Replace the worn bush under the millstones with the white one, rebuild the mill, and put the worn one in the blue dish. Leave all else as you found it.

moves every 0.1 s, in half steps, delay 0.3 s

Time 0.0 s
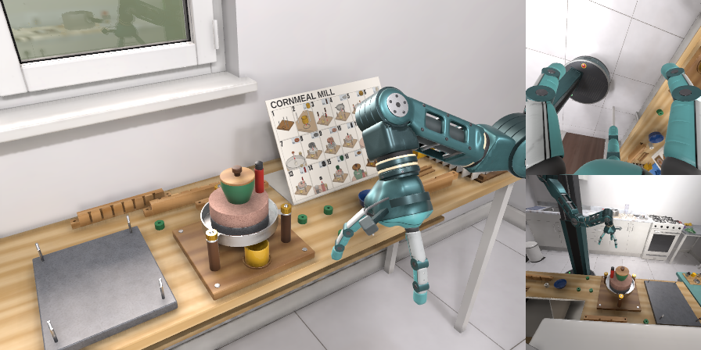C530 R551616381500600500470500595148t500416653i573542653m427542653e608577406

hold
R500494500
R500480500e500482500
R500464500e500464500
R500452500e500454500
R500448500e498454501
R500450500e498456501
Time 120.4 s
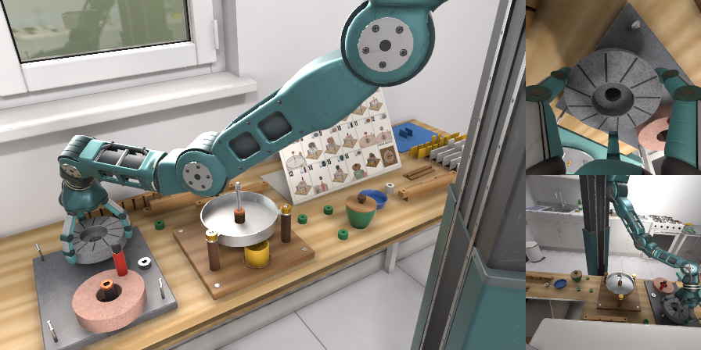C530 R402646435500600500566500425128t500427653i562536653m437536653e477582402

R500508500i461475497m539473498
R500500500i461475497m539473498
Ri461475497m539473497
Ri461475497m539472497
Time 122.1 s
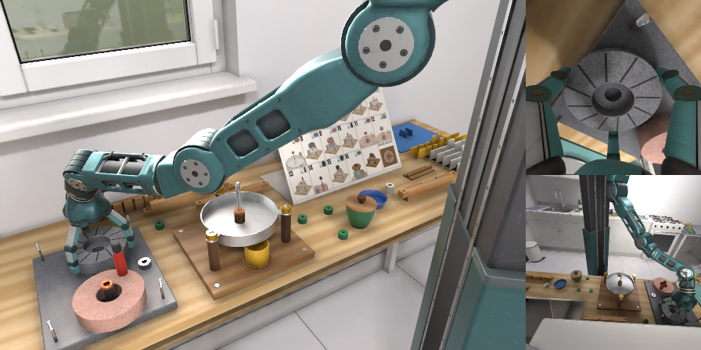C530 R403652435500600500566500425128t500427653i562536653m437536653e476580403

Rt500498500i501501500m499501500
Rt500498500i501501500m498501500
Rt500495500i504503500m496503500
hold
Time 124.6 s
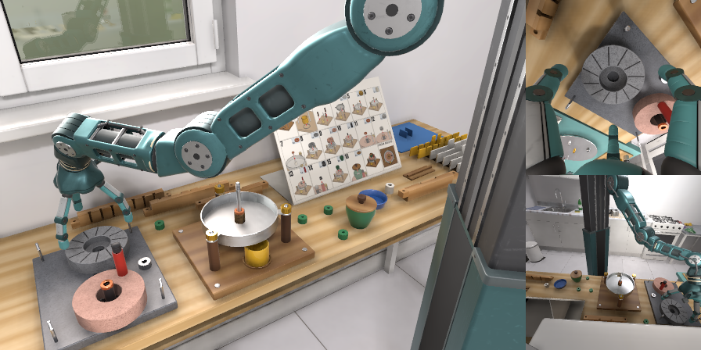C530 R403633435500600500565500424144t500419653i569540652m430540652e477572402

R500458500e498456501
R500458500e500456500
R500456500e500456500
R500458500e500456500
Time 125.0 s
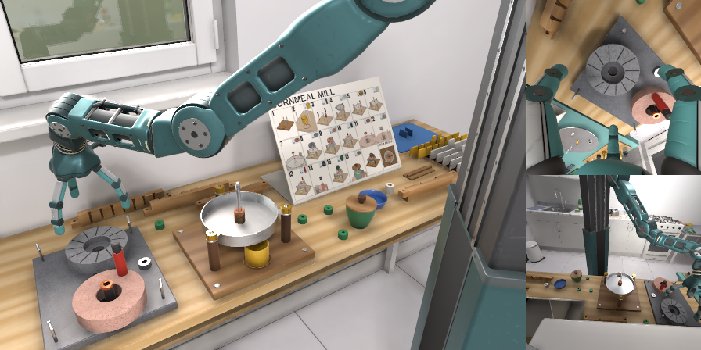C530 R403623435500600500565500424144t500419653i569540652m430540652e477563402

R500468500e498456501
R500482500e498468501
hold
hold
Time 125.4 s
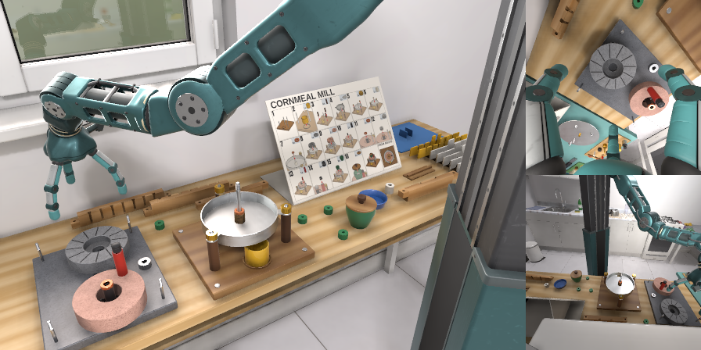C530 R403614435500600500565500424144t500419653i569540652m430540652e477553402

hold
hold
R510478502500504500500t500502500i498499500m502499500
R526460505500510500500t500508500i493496500m507496500
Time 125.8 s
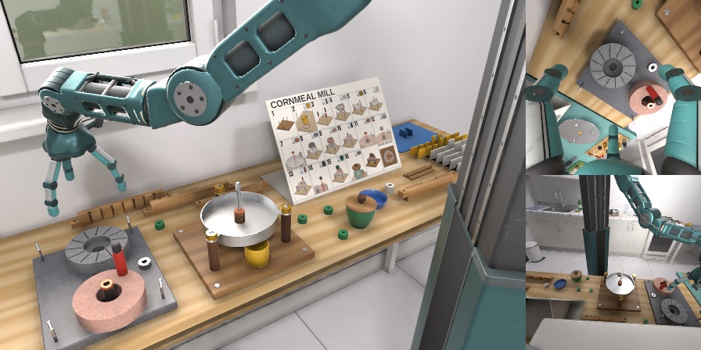C530 R403613435500600500565500424144t500419653i569540652m430540652e477549402

R559468506500514500500t500512500i490494500m510494500
R590486508499516498500i490494500m510494500
R604496511499518498500t500507500i490494500m510494500
R605498513499518498500t500504500i490494500m510494500
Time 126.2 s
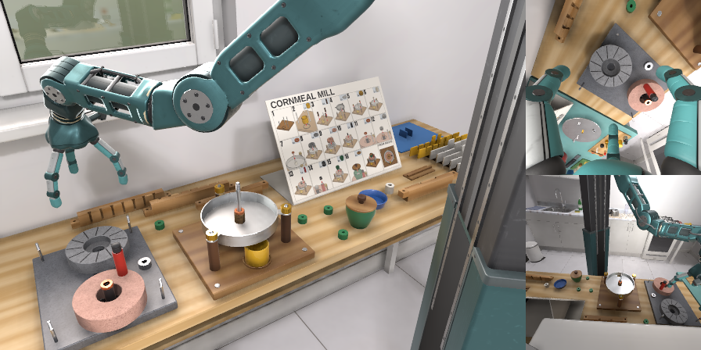C530 R406608436499600500561501421134t500424653i565537653m435538653e479552402

R605498513499518498500t500505500i490494500m510494500
R603498514499518498500t500506499i490494500m510494500
R603500514499518498500t500508499i490494500m510494500
R605500513499518498500t500509500i490494500m510494500
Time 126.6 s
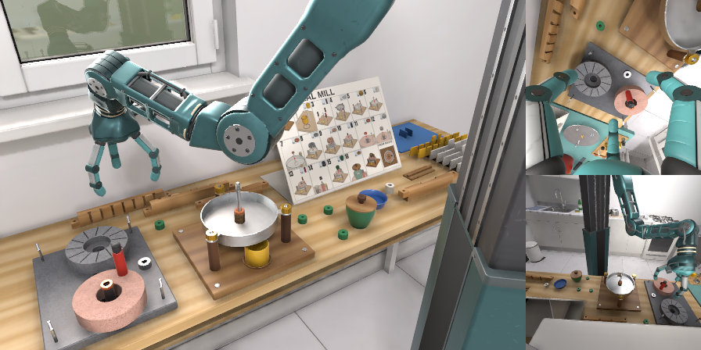C530 R428606438499600500550500414108t500434653i552530653m447530653e495565400

R605498513501518497500t500509500i490494500m510494500
R605498513501518497500t500509500i490494500m510494500
R603498514499518498500t500508500i490494500m510494500
R603498514499518498500t500511500i489494500m511494500
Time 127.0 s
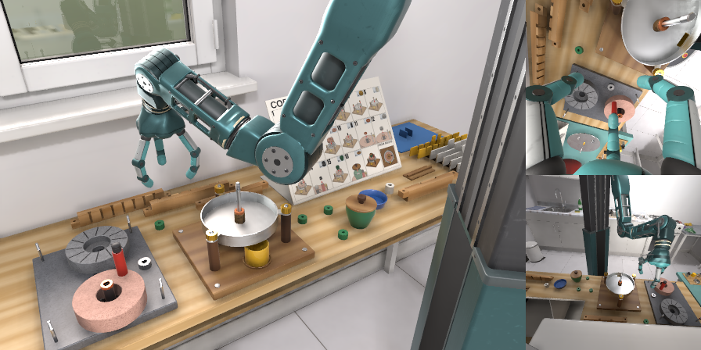C530 R451606441499600500538500408084t500444653i541523653m459524653e510573398

R600502512499518498500t500512500i494497500m509495500
R593508511499516498500t500512500i495497500m505497500
R563518506499514498500t500512500i497498500m503498500
R529526503501510497500t500502500i496498499m504498499
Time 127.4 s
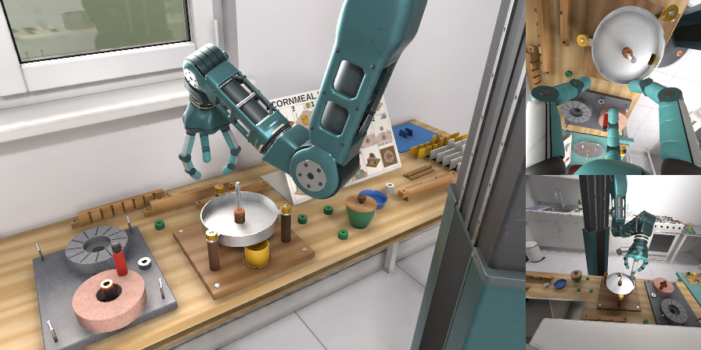C530 R473605445499600500525500403058t500455653i529517653m471517653e524578394

R507522501t500510497i485491494m515491494
R498512501500502500500t500504500i499500500m501500500
Rt500508498i493496497m507496497
Rt500515495i486492493m514492493
